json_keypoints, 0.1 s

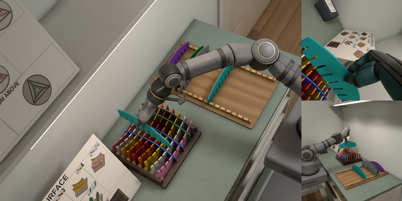R 569 329 233, 32 5 -94, 7 99 7, 0, tips 13 32 104, 17 44 106, 3 45 105. Base. Camera 9 821 1453, 40 -39 -83, -82 -55 -14
{"arm": {"points": [530.5, 323.0, 345.8, 568.7, 318.8, 231.8, 570.1, 338.7, 233.3], "thumb": [12.8, 32.2, 104.3], "index": [17.3, 44.0, 105.8], "middle": [3.2, 45.0, 104.9]}, "base": [0.0, 0.0, 0.000]}

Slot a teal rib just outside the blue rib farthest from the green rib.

{"arm": {"points": [525.3, 340.0, 335.5, 563.8, 338.5, 221.4, 563.7, 358.5, 222.8], "thumb": [14.0, 42.9, 100.5], "index": [16.8, 36.8, 102.9], "middle": [3.5, 41.8, 103.4]}, "base": [0.0, -0.2, 0.000]}
